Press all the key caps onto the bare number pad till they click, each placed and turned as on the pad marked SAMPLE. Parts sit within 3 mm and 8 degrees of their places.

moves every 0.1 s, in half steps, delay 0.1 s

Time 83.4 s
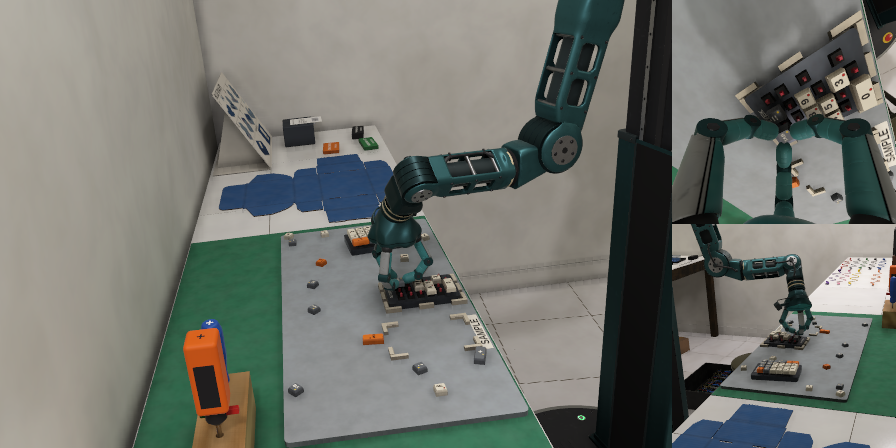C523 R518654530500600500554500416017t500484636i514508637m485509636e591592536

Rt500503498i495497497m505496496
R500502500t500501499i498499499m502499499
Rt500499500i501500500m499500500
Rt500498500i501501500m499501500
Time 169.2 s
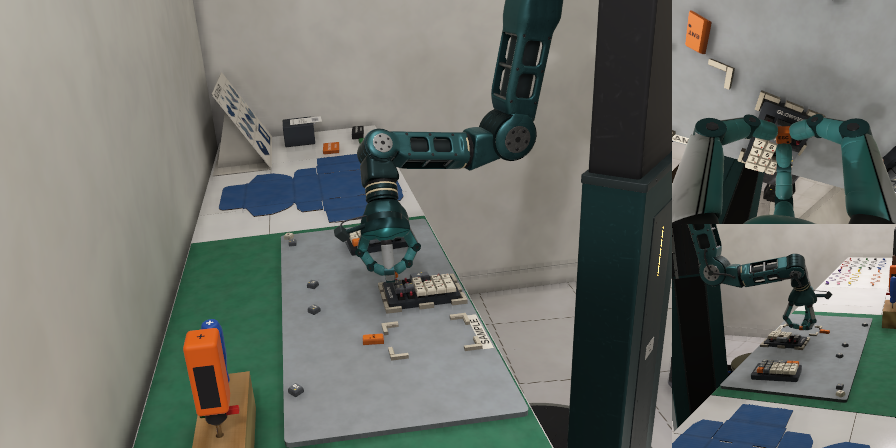C523 R516649528503600500512499599016t500483636i514508637m485508636e580593563

R510508489501540506500i494495495m506495495
R503506496501522506500i494495495m506495495
Ri494495495m506495495
R500500500500502502500i494495495m506495495
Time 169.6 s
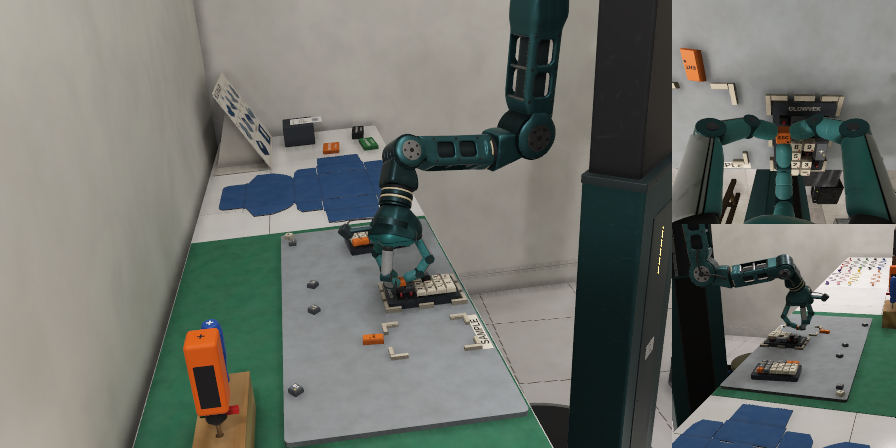C523 R519650525500600500542500591017t500483636i514508637m485508636e588594564

Ri494495495m506495495
Ri494495495m506495495
Ri494495495m506495495
Ri494495495m506495495
Ri494494495m506495495
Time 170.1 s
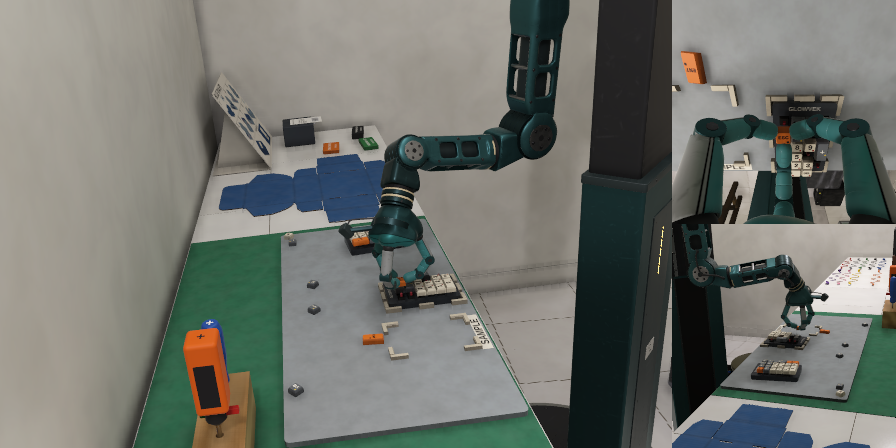C523 R518650525500600500543500590017t500483636i514508637m485508636e588594564

Ri494494495m506495495
Ri494494495m506495495
R500502500i494494495m506495495
R502512502i494494495m506495495
R502520502i494494495m506495495
R502524502i494494495m506495495
R500520500i494494495m506495495
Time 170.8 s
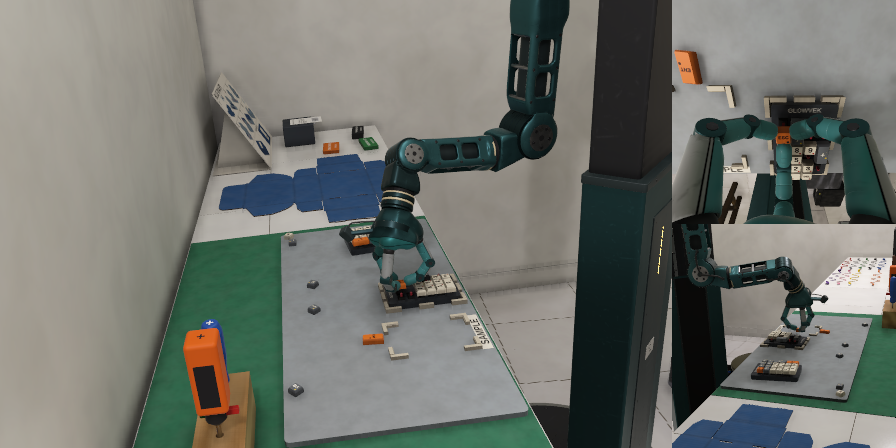C523 R519652525500600500543500590017t500483636i514508637m485508636e588594564

R500514500i494494495m506495495
Rt500504498i495496497m505496497
R500502500t500501499i498498499m502499499
Rt500499500i501500500m499500500
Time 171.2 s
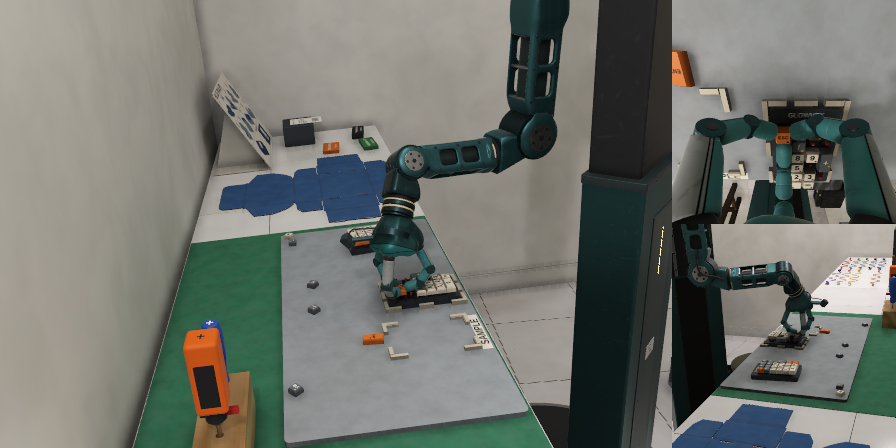C523 R519655525500600500543500590017t500483636i514508637m485508636e588594564

R500502500500500498500t500498500i501501500m499501500
Rt500497500i502501500m498501500
Rt500498500
R502500500i503502501
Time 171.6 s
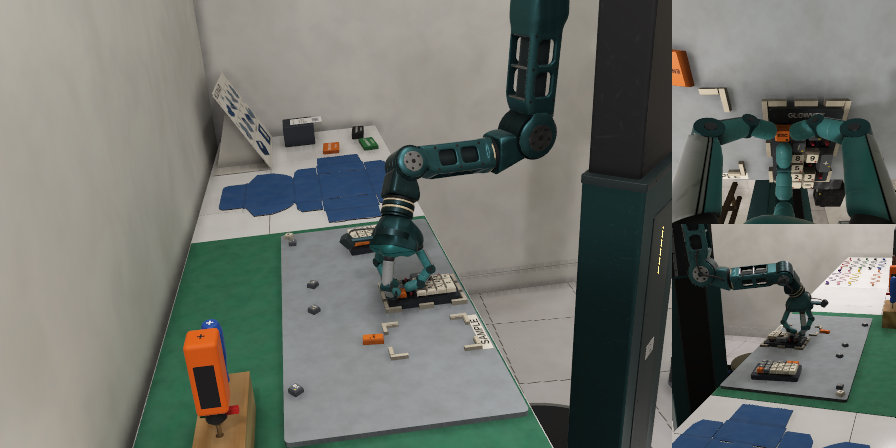C523 R519655525500600500543500590019t500481636i514508636m484509636e588594564

R504492499
R504486499
R502488500
hold
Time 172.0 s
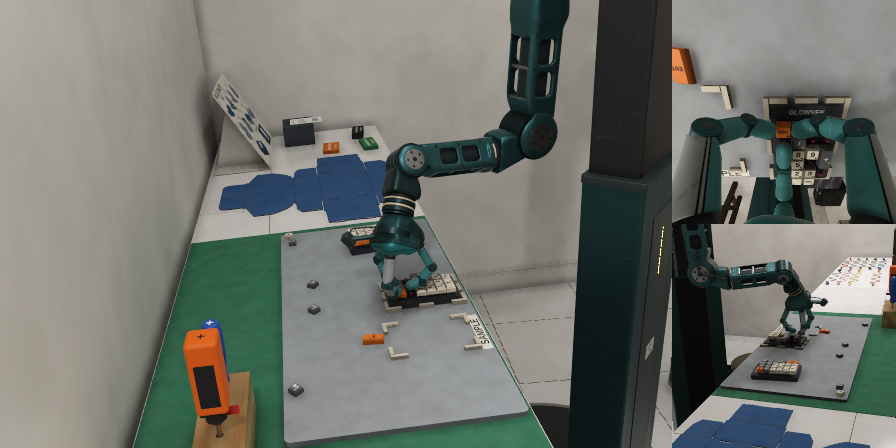C523 R519654525500600500543500590022t500480636i517510637m483510637e588594564

hold
hold
Rt500505500i495497500m504497500
R500500498
Rt500505500m504497500
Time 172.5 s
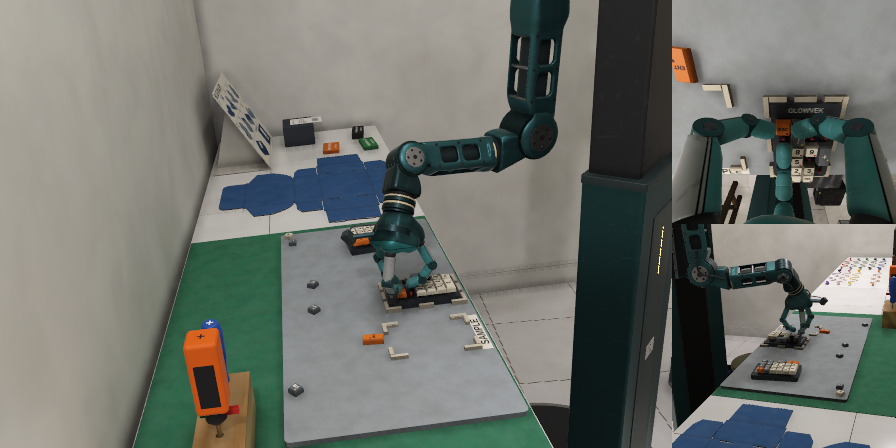C523 R519653525500600500543500590018t500483636i515509637m485509637e589594565

Rt500504501i495497500m505497500
Rt500504501
Rt500499500i499499500m501500500
Rt500502498i496498497m504498497
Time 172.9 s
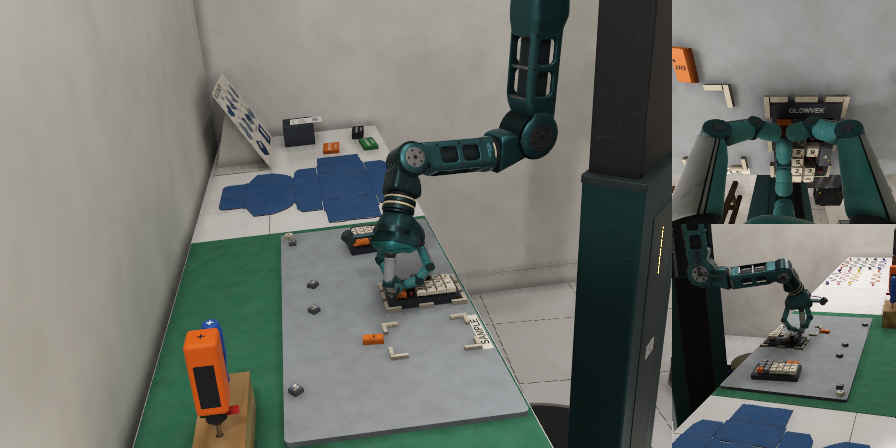C523 R519653525500600500543500590007t500488637i510506637m490506637e589594565

Rt500502500i499499500m501499500
Rt500503499i497498498m503498498
R500502500t500503498i496498497m504498497
R500504500t500501500i501500500m499500500
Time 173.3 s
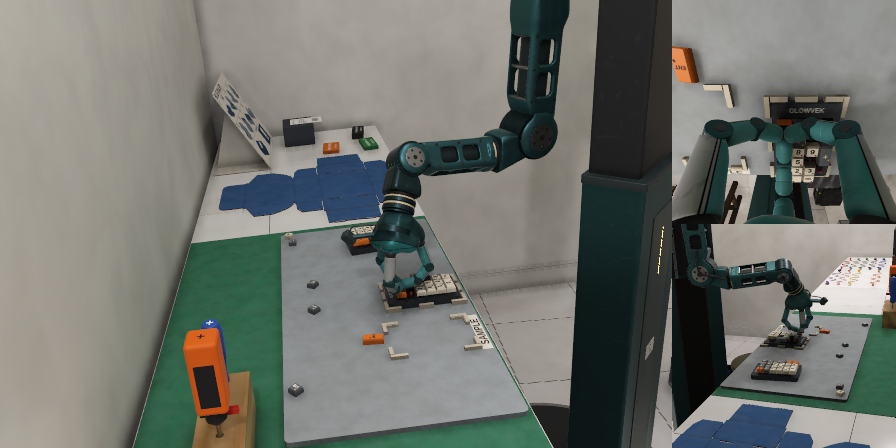C523 R519653525500600500543500590002t500490636i508504636m492505635e589594565

R500506500t500500501i501501501m499501501
R500508500
R500512500
R500514500
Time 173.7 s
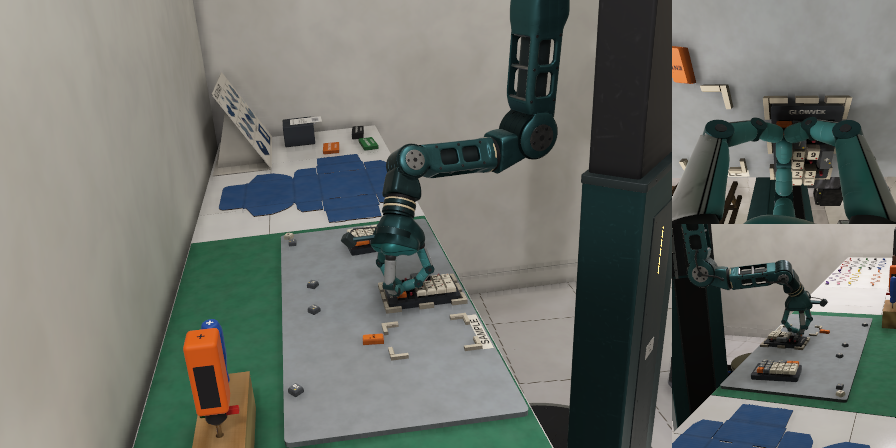C523 R519655525500600500543500590003t500490636i508505636m491505636e588594564

R500516502
R502516502t500499501m500500501
Ri501501502
Rt500498502m500500502
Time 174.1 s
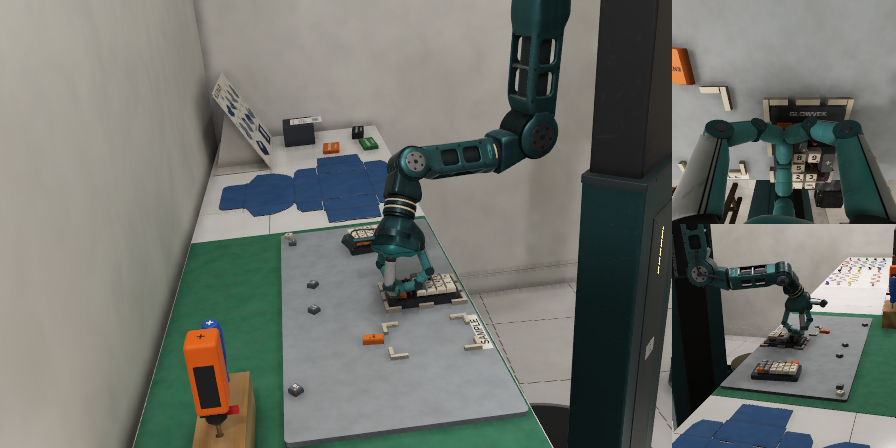C523 R519656525499600500543500590003t500491635i508505635m491505635e588594564

hold
Rt500501500i498499499m502499499
R497506495500494498500t500503499i496498498m504497498
R492492487500482498500i495497497m505497497
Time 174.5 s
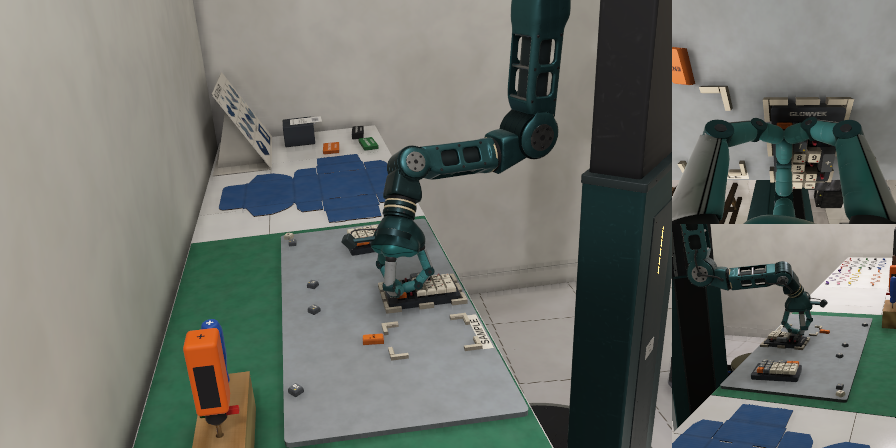C523 R519656525500600500543500590002t500491635i508505635m492505635e588594564

R479478465500466500500t500501499i497499498m503498498
R464470440500448500500t500495500i503502500m497502500
R455472421500430500500t500489501i510506502m491505501
R445478405500416500500t500488502i511507503m489506502
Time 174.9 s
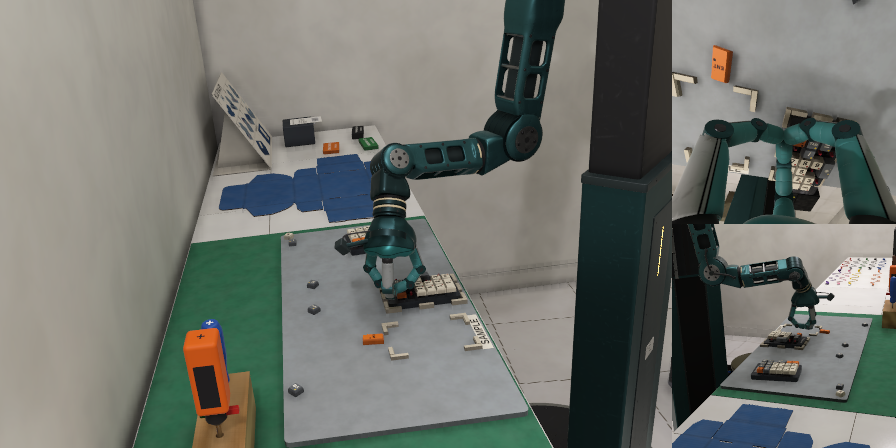C523 R514652516500600500515500599003t500489635i508505634m492505634e580593561

R445490405500418500500i509505502
R451502418500430500500
R468510443498450500500
R484512470498470500500
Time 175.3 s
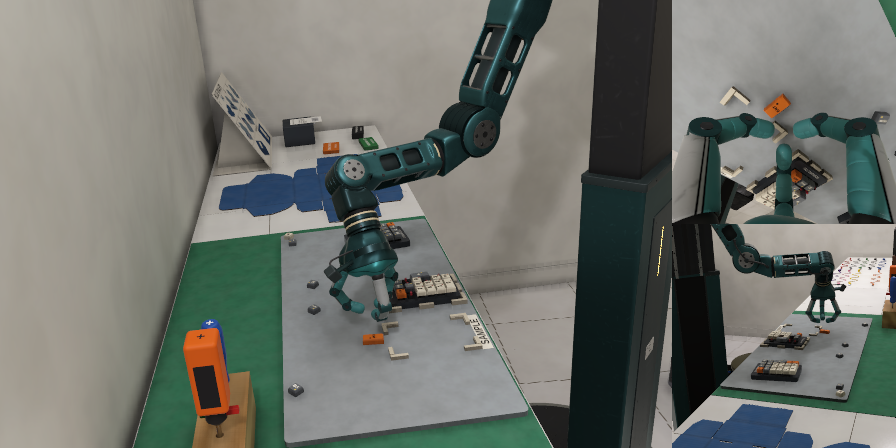C523 R503650498499600501462499592025t500479636i518510636m482510636e557585547

R495510489498484500500
R498506498500492500500
hold
R500502500
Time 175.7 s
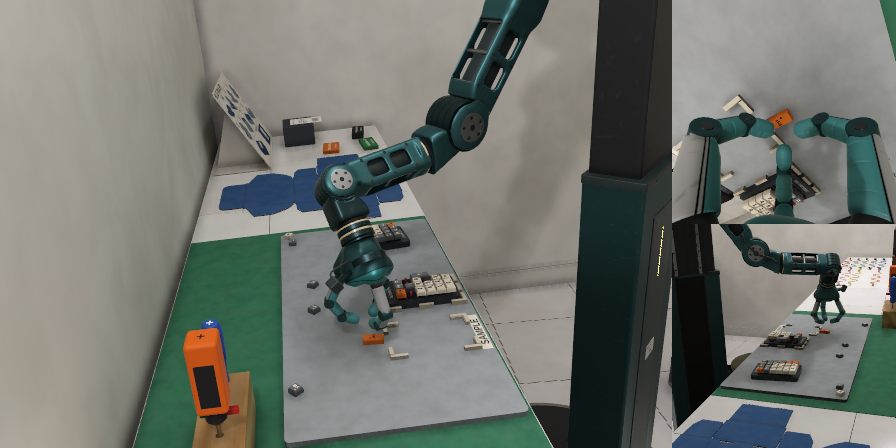C523 R502652496500600500452500588026t500479637i518511636m482511636e550580542

hold
hold
hold
hold
R500520500
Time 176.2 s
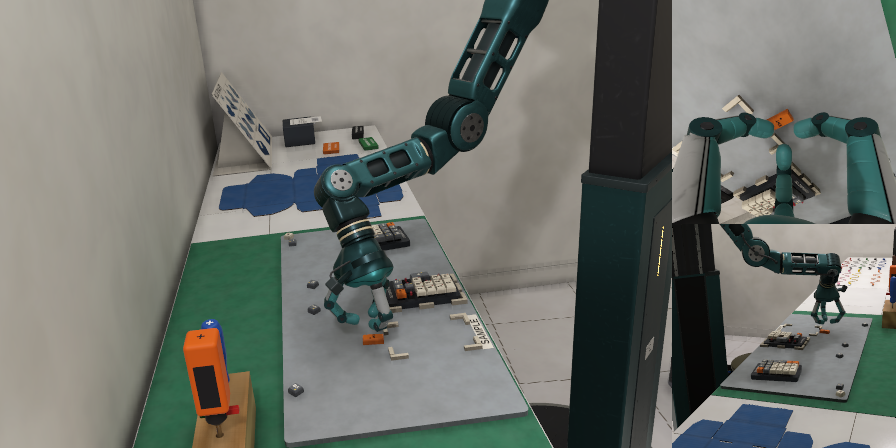C523 R502652496500600500452500588026t500479637i518511636m482511637e550580542

R500540500
R500544500
R500534500
R500522500
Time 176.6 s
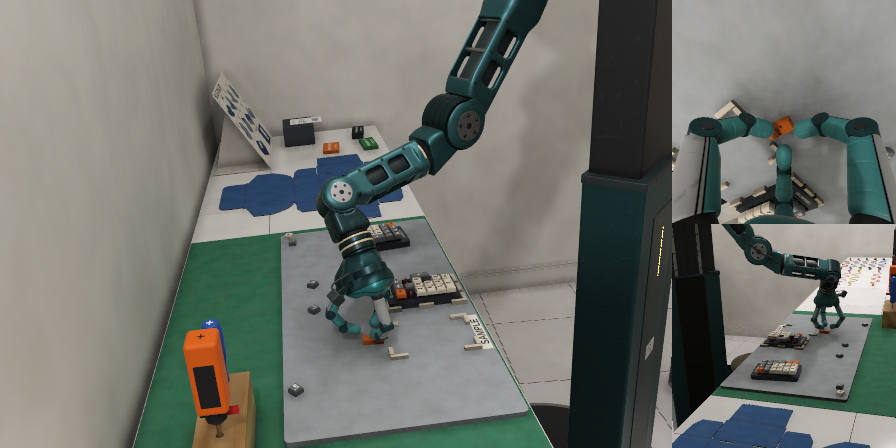C523 R502658496500600500452500588026t500479637i518511636m482511637e548578541

R500510500
R500504500
hold
hold
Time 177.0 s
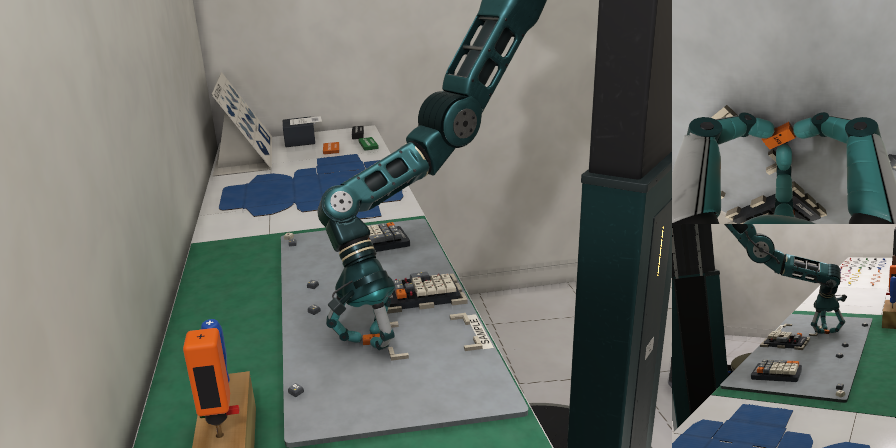C523 R502662496500600500452500588026t500479637i518511636m482511637e547577540

Rt500504500i498499500m502499500
Rt500506500i496498500m504497500
hold
Rt500504500i496498500m504497500
Rt500499499i496498500m500500499
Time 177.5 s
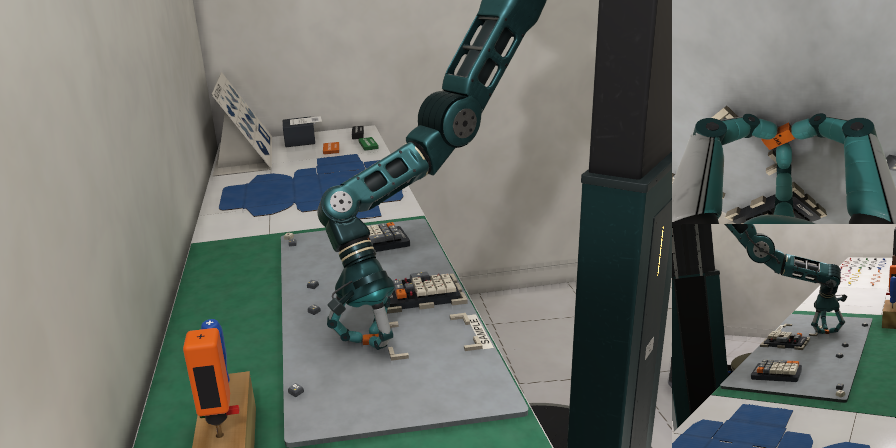C523 R502662495500600500452500588020t500482637i516509636m483510637e547577540

Ri498499500
Rt500502498i498499498m504497497
Rt500505497i496498496m507496496
Rt500504498i497498497m506497497
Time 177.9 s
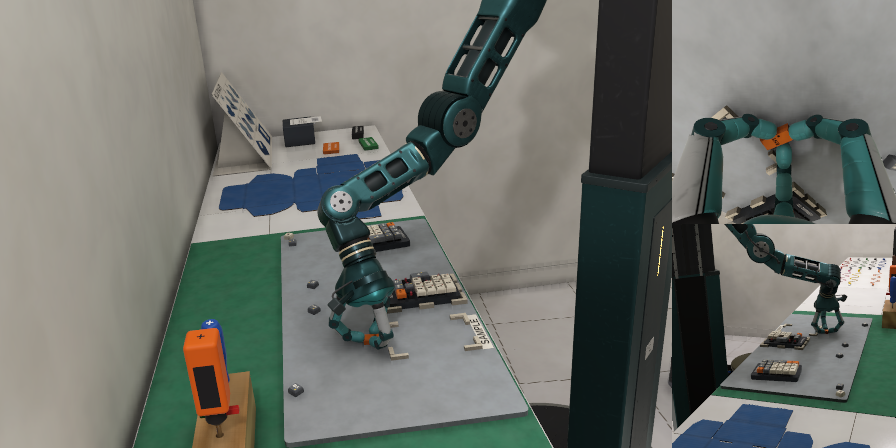C523 R502662496500600500452500588018t500482636i513508636m483510637e547577540

Rt500505498m507496497
Rm507496496
hold
Rt500505497
R502498502500498500500i497498498
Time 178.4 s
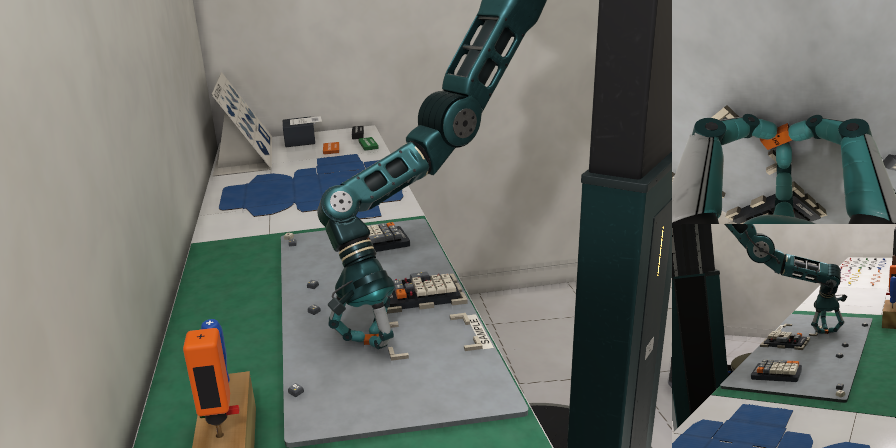C523 R502661496500600500452500588018t500482637i513507636m484509637e547577540

R503486505498490498500
R507470509498478500500
R521452523500458502500
R537446541501438508500
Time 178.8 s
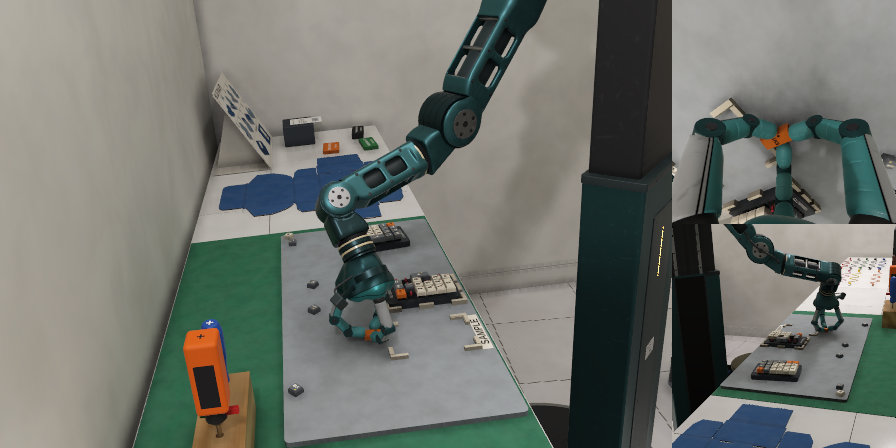C523 R503658496500600499446501584018t500482637i513507636m484509637e547578541

R547452551499426522500t500506496m508495495
R551466556497420534500t500507496i496498498m509495494
R551478554498414546500
R546486549498412554500
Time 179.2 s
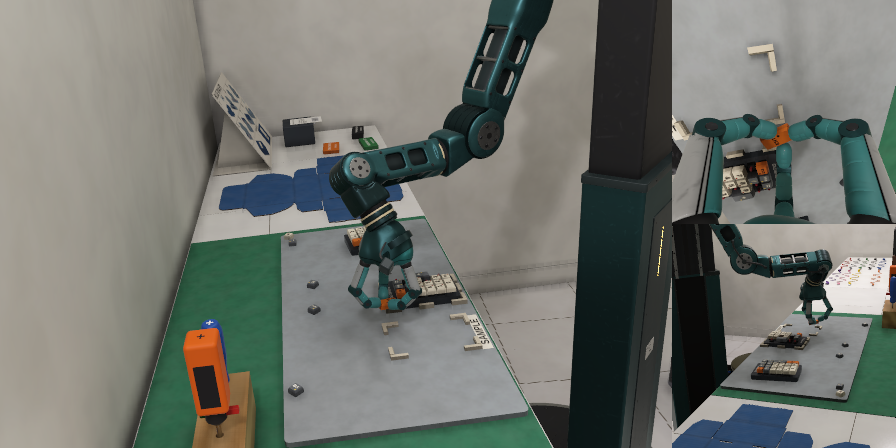C523 R511649506486599495413490548018t500482637i513507635m484509637e561587549

R542490544504408555500
R537492541511404550500
R535494539520402541500
R533498539528402532500
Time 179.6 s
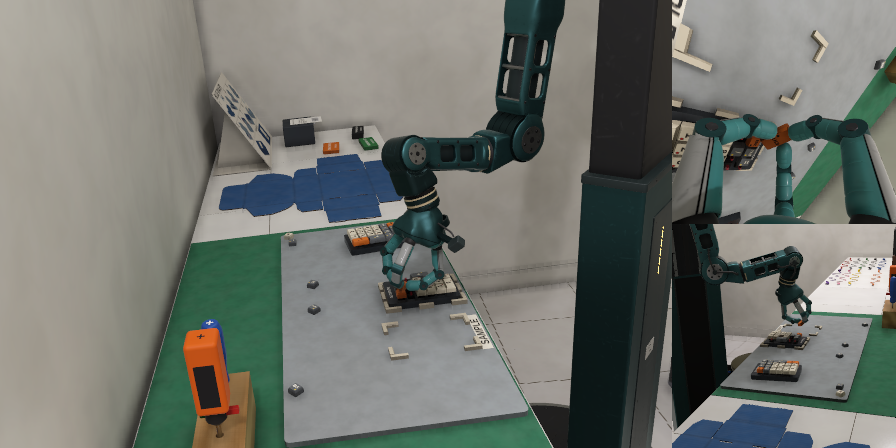C523 R519646515459588478411456487017t500482637i513507636m484509637e583594560

R529498536533400523500
R528498534538400515500
R530498534543400508500
R530498534546402500500
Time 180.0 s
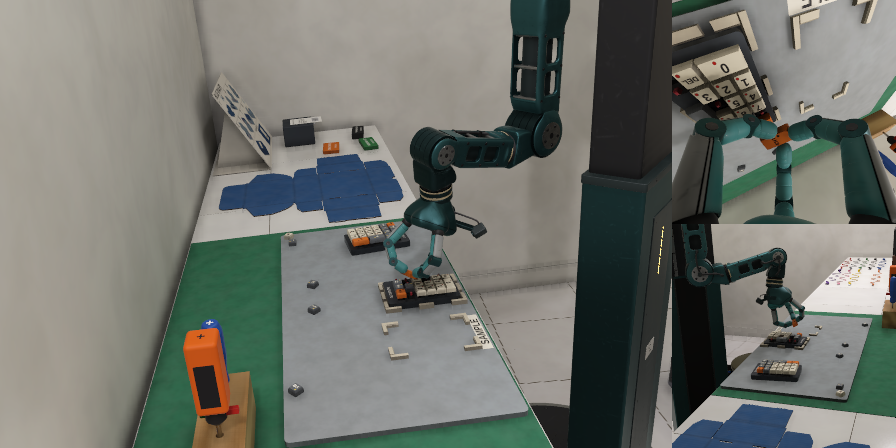C523 R525645522463587468453452426017t500482637i513507636m484509637e592594566

R533500539550404491500
R537502541553408481500
R544508549550416477500
R547514553542428478500
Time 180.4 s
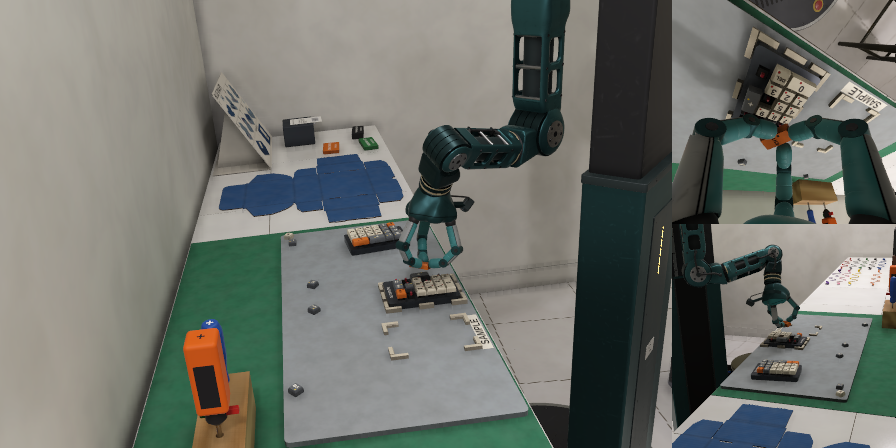C523 R533645531487597482514484402017t500482637i513507636m484509637e593594567

R544520547528444486500
R530522532511460495500
R516516516502478500500t500507495i498499499
R505510507498490502500t500505496i499500500m507496495
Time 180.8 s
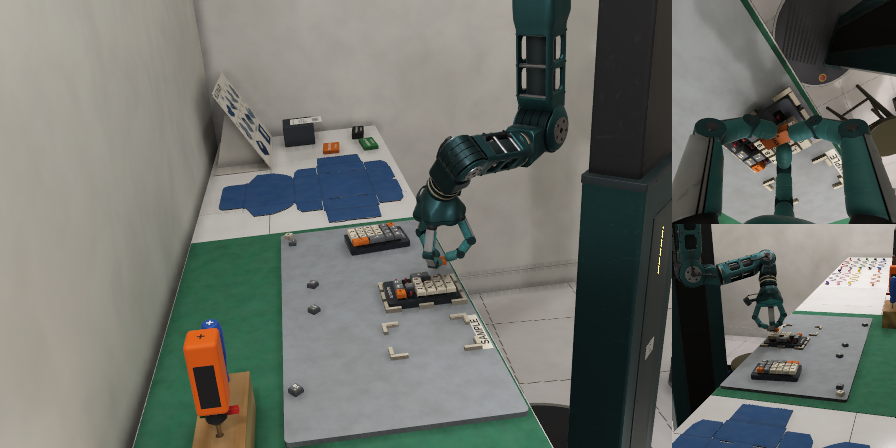C523 R541649540501600501553500415017t500482637i513507636m484510637e597594571

hold
hold
Rt500506496
hold
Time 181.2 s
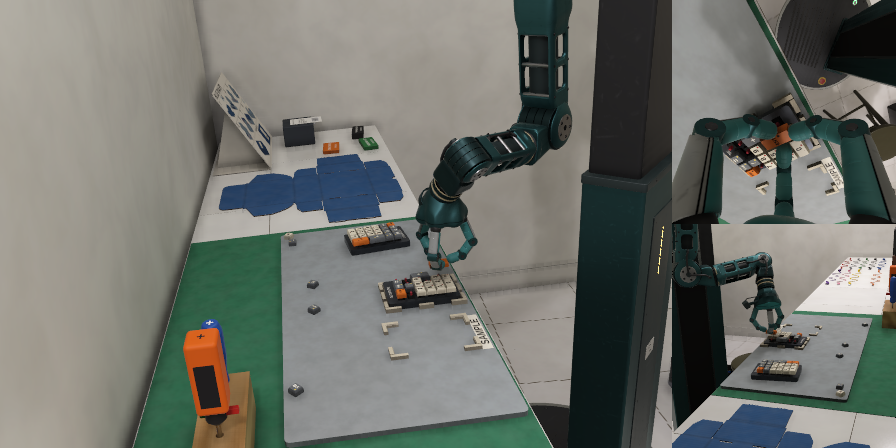C523 R542650541500600500557500418017t500482637i513507636m484510637e599593573

hold
Ri498499499m508495494
R500500500
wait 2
R500510500500498500500
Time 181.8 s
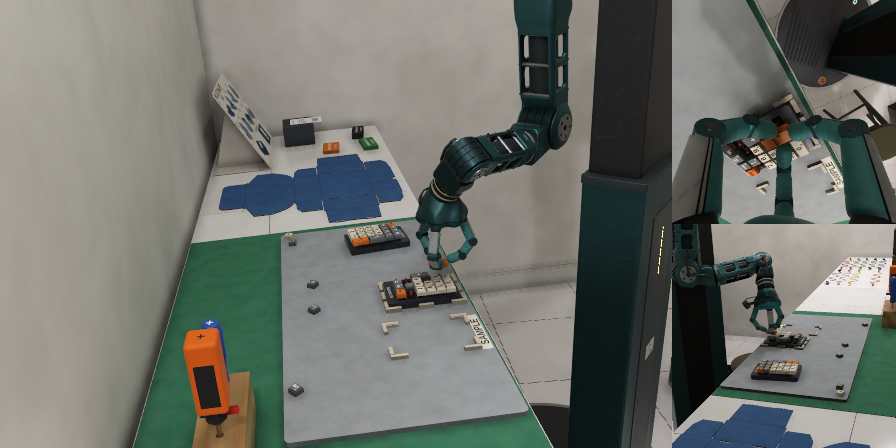C523 R542650541500600500557500418017t500482637i513507636m484510637e599593573

R500520502
R500524502
R498518500
R498512500
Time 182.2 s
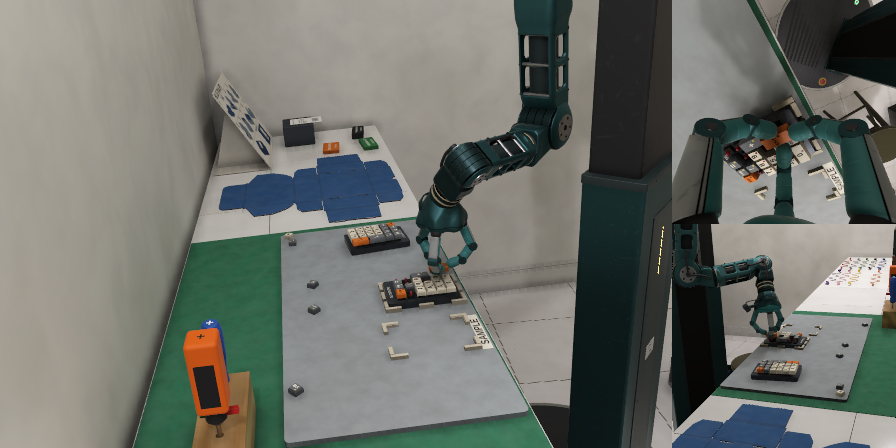C523 R542653542500600500557500418017t500482637i513507636m484510637e599593573

Rt500505497m507496496
R500502500t500502499i499500500m502499499
Rt500499500i501500500m499500500
Rt500498500i501501500m499501500
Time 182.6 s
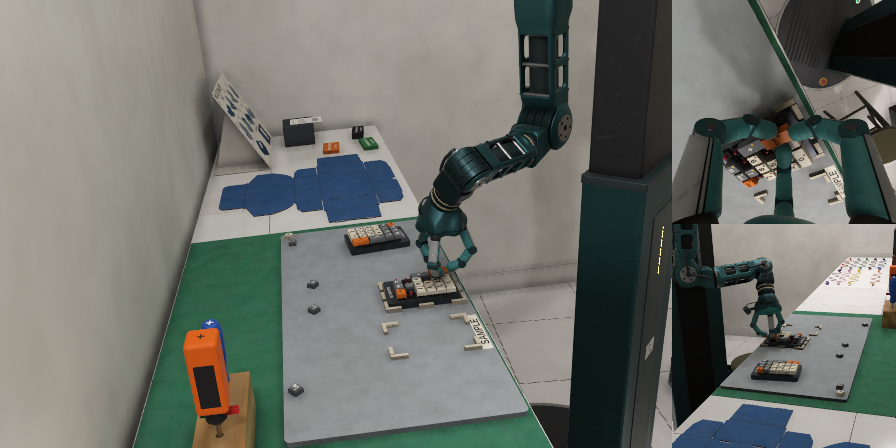C523 R542655541500600500557500418017t500482637i513507636m484510637e599593573

Rt500497500i502501500m498501500
Rt500498500i502501500
Rm497501501
hold
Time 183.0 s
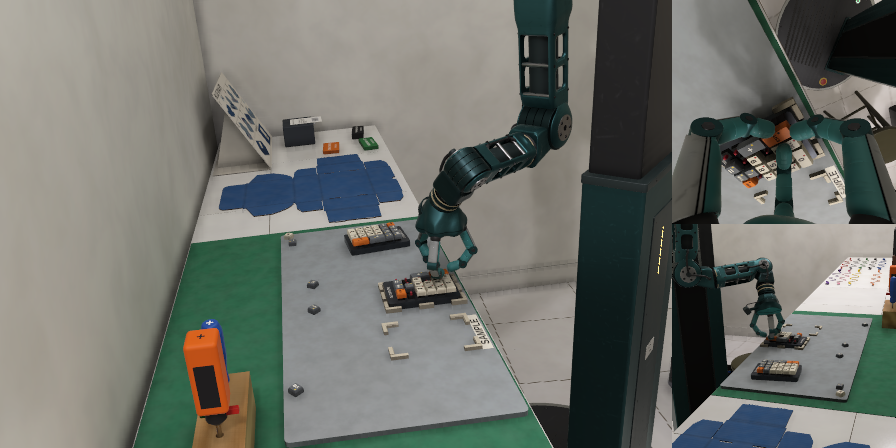C523 R542655541500600500557500418022t500479637i515508636m483510636e599593573

R498498500
R490494499m497501501
R482488498
R486490498i502501500m501499500
hold
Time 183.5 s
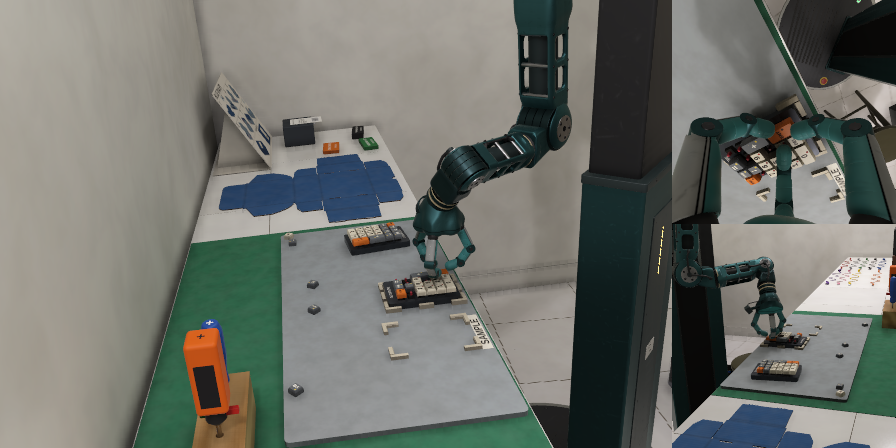C523 R540654541500600500557500418024t500479637i515509636m480511637e598594572

Rm502499499
hold
Rt500503499i498499500m503498499
Rt500505500i496498501m505497500
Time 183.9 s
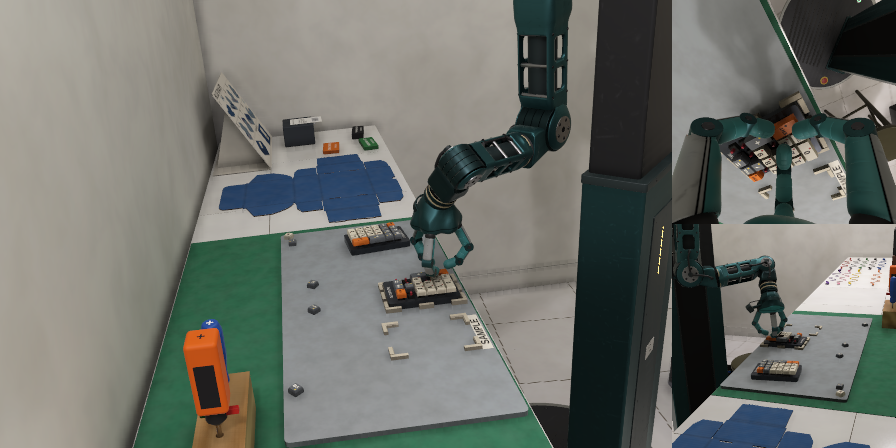C523 R539653541500600500557500418024t500479637i517510636m482510637e598594572

Rt500505500
Rt500504500i496498500m504498500
Rt500504500i495497500m505497500
R500500500t500504500
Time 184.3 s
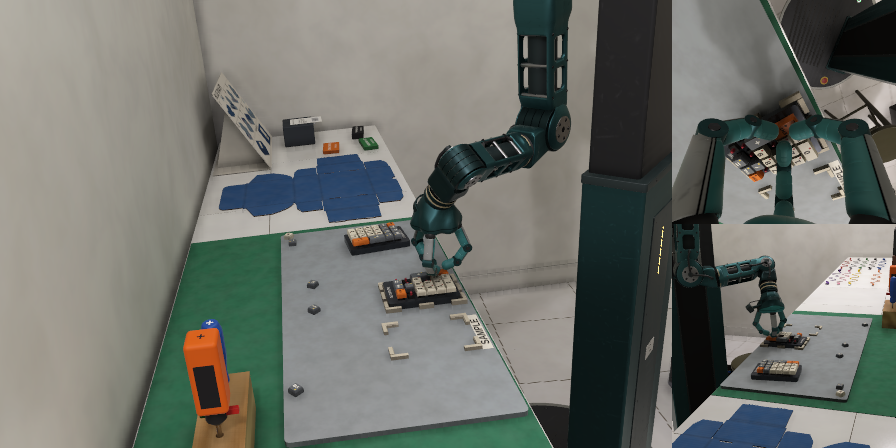C523 R539653541500600500557500418014t500485637i513507637m487508637e598594572

Rt500502500i499500500m501499500
Rt500502499i497498498m503498498
Rt500502500i499500500m501499500
Rt500501499i497498498m503498498
R500502500t500503498i495497497m504497497
R500504500t500501500i501500500m500500501
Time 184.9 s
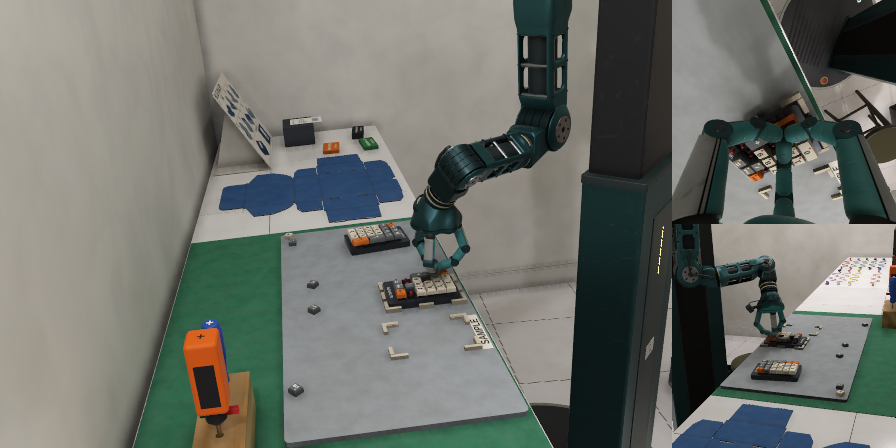C523 R539653541500600500557500418004t500489636i508505636m491505636e598594572

R500506500t500500501m499501501
R500510500
R500514500
R500514500
